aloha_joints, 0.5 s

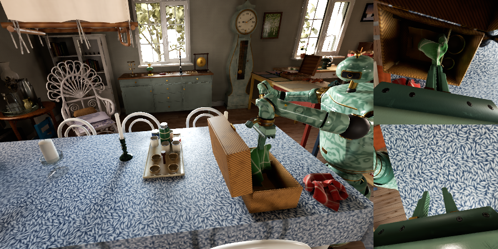R joints 80 48 -46 106 142 -125 -1, 508 -197 153, -7 42 -91, 98 18 0, 30. L joints 125 39 -100 61 144 -121 80, 646 329 214, 1 -1 -100, 28 -96 1, 2. Torso joints 181. Base. Camera 857 1073 683, 16 -88 -44, -99 -17 -3
[2.179, 0.672, -1.749, 1.073, 2.507, -2.108, 1.398, 0.02, 1.395, 0.839, -0.798, 1.858, 2.476, -2.176, -0.023, 0.28, 0.181, 0.000, 0.000, 0.000]

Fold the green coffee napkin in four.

[2.308, 0.691, -1.771, 1.062, 2.632, -2.257, 1.452, 0.00, 1.395, 0.839, -0.798, 1.859, 2.476, -2.175, -0.023, 0.28, 0.181, 0.000, 0.000, 0.000]
